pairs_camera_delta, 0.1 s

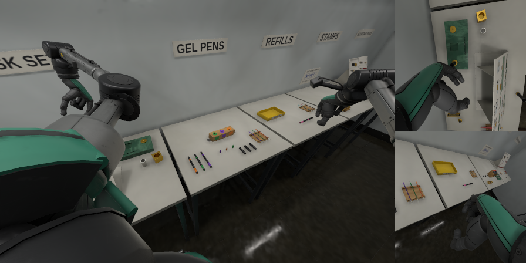R 491 -43 538, 2 78 62, 50 -55 67, 26, tips 16 19 107, 16 76 108, 6 43 75, -10 40 66, -22 39 60. L -489 -66 518, -36 93 -9, -35 -23 -91, 38, tips 15 -20 124, 23 -73 125, 6 -74 125, -10 -40 66, -21 -39 60. Base. Head 35 38. Camera 580, -2 -78 -63

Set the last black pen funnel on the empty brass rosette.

R: position x=+0 y=+0 z=+0 grip=+1 thumb thumb_x=+0 thumb_y=+0 thumb_z=+0 index index_x=+0 index_y=+0 index_z=+0 middle middle_x=+0 middle_y=+0 middle_z=+0 ring ring_x=+0 ring_y=+0 ring_z=+0 little little_x=+0 little_y=+0 little_z=+0 | L: position x=+5 y=-3 z=-48 rotation rx=-6.7 ry=-12.3 rz=-2.9 grip=+1 thumb thumb_x=+0 thumb_y=+0 thumb_z=+0 index index_x=+0 index_y=+0 index_z=+0 ring ring_x=+0 ring_y=+0 ring_z=+0 little little_x=+0 little_y=+0 little_z=+0 | head pan=+0.0 tilt=-0.1
